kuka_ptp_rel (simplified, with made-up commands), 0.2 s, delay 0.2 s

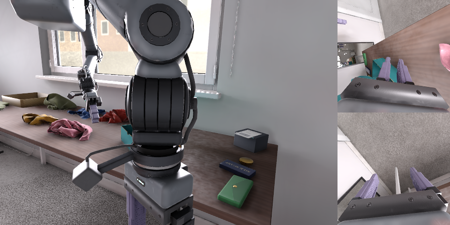R joints 45 78 -90 64 -46 10 51, 298 -688 134, 0 0 -100, -47 88 0, 87. L joints 8 50 -97 119 18 -24 100, 122 24 132, 25 -68 -69, -21 66 -72, 22. Torso joints 574. Base. Camera 257 -929 387, 21 95 -23, 98 -21 4

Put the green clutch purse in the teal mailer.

R: PTP_REL {A1 -0.17, A2 0.17, A3 -0.06, A4 0.19, A5 0.14, A6 0.01, A7 0.05}
L: PTP_REL {A1 -0.20, A2 -0.04, A3 -0.11, A4 -0.01, A5 0.21, A6 0.01, A7 -0.17}
SET_base({forward 39.5, left 38.4, turn_left 3.10})
